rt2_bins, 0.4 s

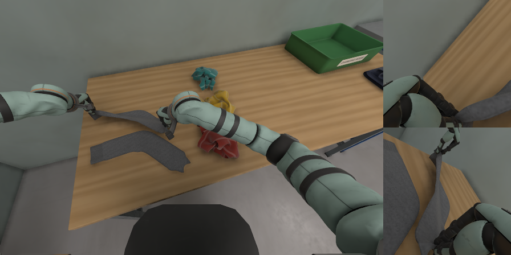R 468 99 69, 5 4 -100, 66 75 7, 0, tips 12 33 105, 18 41 105, 2 40 105. L 537 412 70, 6 2 -100, -96 -26 -6, 0, tips 13 -30 106, 18 -42 105, 5 -42 106. Base. Head 0 48. Camera 147 2 535, 55 0 -84, 0 -100 0

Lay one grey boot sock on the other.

0 95 117 128 129 126 138 255 128 128 128 128 128 128 128 128 128 83 119 128 128 126 137 255 128 128 128 128 128 128 128 128 128 128 128 128 128 128
